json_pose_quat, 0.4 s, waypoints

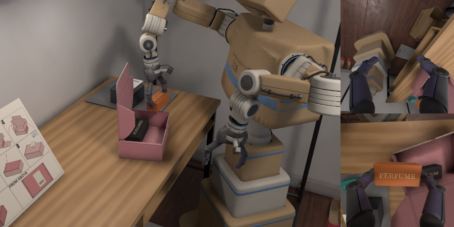R 375 -170 134, -15 14 -98, 72 69 -1, 93, tips 0 -55 146, 0 55 147. L 313 304 137, 11 -18 -98, 96 -25 15, 91, tips 0 54 146, 0 -53 147. Base. Camera 825 1225 897, -30 -82 -49, -95 32 3
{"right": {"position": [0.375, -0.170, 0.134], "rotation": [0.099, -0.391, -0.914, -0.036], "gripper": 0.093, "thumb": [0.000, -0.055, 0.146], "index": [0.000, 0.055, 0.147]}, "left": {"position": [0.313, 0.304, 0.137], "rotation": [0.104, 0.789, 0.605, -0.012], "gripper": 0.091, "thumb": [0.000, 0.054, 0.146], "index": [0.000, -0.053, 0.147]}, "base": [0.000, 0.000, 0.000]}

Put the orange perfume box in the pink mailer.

{"right": {"position": [0.406, -0.077, 0.131], "rotation": [0.102, -0.214, -0.971, -0.024], "gripper": 0.079, "thumb": [0.000, -0.028, 0.144], "index": [0.000, 0.014, 0.142]}, "left": {"rotation": [0.105, 0.789, 0.605, -0.012], "index": [0.000, -0.054, 0.147]}}
